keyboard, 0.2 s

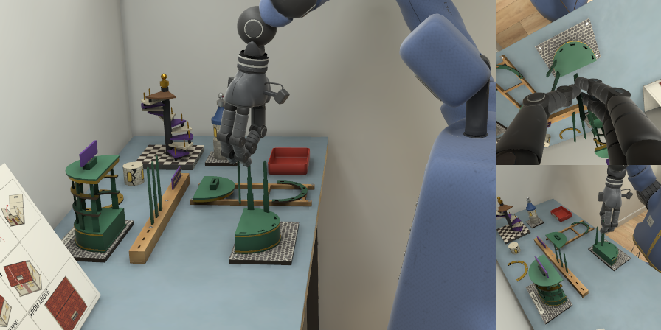R -35 549 1577, -15 99 -1, -57 -10 -81, 0, tips 0 -7 175, 15 3 176, -15 7 177. Base. Camera 1543, -1 34 94, 100 4 0

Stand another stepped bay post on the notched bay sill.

> d39 f4 s1 q3
